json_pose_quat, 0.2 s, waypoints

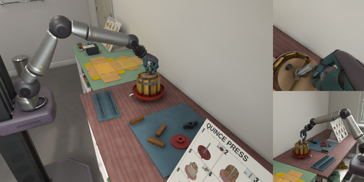R 727 -28 190, 0 0 -100, 100 -3 0, 4, tips 15 36 124, 24 52 124, 6 57 125, -10 43 56, -22 42 51. Base. Camera 258 -1008 736, 30 79 -53, 92 -38 -5
{"arm": {"position": [0.727, -0.028, 0.190], "rotation": [0.001, 0.717, 0.697, -0.001], "gripper": 0.004, "thumb": [0.015, 0.036, 0.124], "index": [0.024, 0.052, 0.124], "middle": [0.006, 0.057, 0.125], "ring": [-0.010, 0.043, 0.056], "little": [-0.022, 0.042, 0.051]}, "base": [0.000, 0.000, 0.000]}

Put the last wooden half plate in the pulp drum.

{"arm": {"position": [0.727, -0.029, 0.190], "rotation": [0.000, 0.716, 0.698, -0.001], "gripper": 0.000, "thumb": [0.015, 0.046, 0.120], "index": [0.022, 0.049, 0.123], "middle": [0.006, 0.050, 0.122], "ring": [-0.010, 0.042, 0.056]}}
